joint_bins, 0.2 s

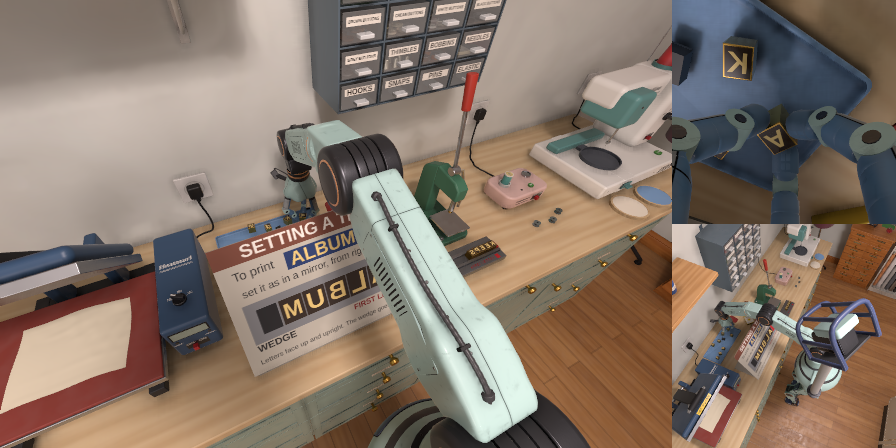R joints 1 61 54 0 61 87, 673 -8 906, 1 0 -100, 5 -100 0, 16, tips 0 -19 146, 9 5 145, -15 10 146. Torso joints 318. Base. Head -25 47. Camera 41 176 1570, 61 -29 -74, -42 -91 0

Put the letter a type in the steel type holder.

129 105 161 120 109 114 1 128 129 128 127 128 128 129 127 128 128 128 128 128 128 128
